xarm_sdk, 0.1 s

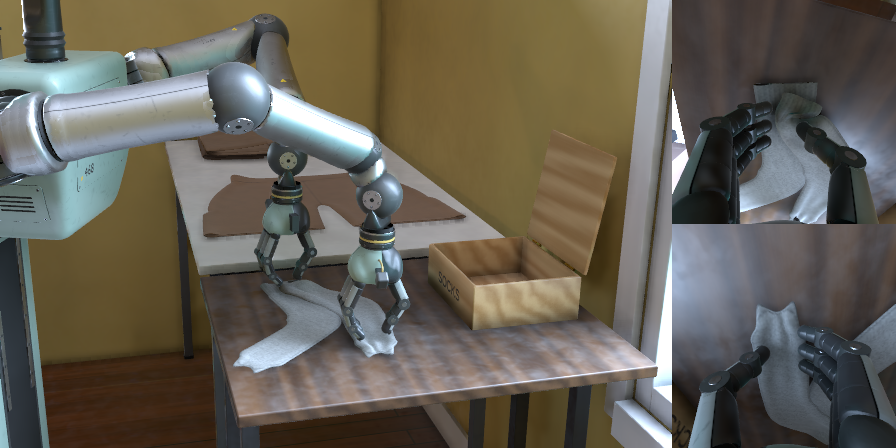R 593 20 37, -3 0 -100, -96 -29 3, 32, tips 0 -26 145, 23 24 147, 0 24 147, -23 24 147. L 402 228 43, -2 -2 -100, 87 49 -3, 27, tips 0 23 145, 23 -22 147, 0 -22 147, -23 -22 147. Base. Camera 723 -1385 677, -13 94 -31, 99 14 0
right.set_servo_cartesian([592.8, 19.7, 37.4, 178.1, 0.3, -73.3])
right.set_gripper_position(216)
right.move_thumb(0.0, -25.7, 145.1)
right.move_index(23.0, 24.1, 146.6)
right.move_middle(0.0, 24.0, 146.6)
right.move_ring(-23.0, 24.2, 146.6)
left.set_servo_cartesian([401.9, 228.5, 43.3, -178.3, 0.6, 119.1])
left.set_gripper_position(183)
left.move_thumb(0.0, 23.3, 145.0)
left.move_index(23.0, -21.9, 146.7)
left.move_middle(0.0, -21.6, 146.9)
left.move_ring(-23.0, -21.8, 146.7)
base.move(0.0, 0.0, 0.0)

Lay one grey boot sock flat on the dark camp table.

right.set_servo_cartesian([593.0, 20.4, 21.5, 178.2, 0.3, -73.3])
right.set_gripper_position(220)
right.move_thumb(0.0, -25.7, 145.0)
right.move_index(23.0, 24.3, 146.5)
right.move_middle(0.0, 24.2, 146.6)
right.move_ring(-23.0, 24.1, 146.5)
left.set_servo_cartesian([401.2, 228.5, 27.7, -178.6, 0.5, 119.1])
left.move_thumb(0.0, 23.5, 144.9)
left.move_index(23.0, -22.0, 146.7)
left.move_middle(0.0, -21.5, 146.9)
left.move_ring(-23.0, -21.9, 146.7)
base.move(-0.1, -0.1, 0.0)
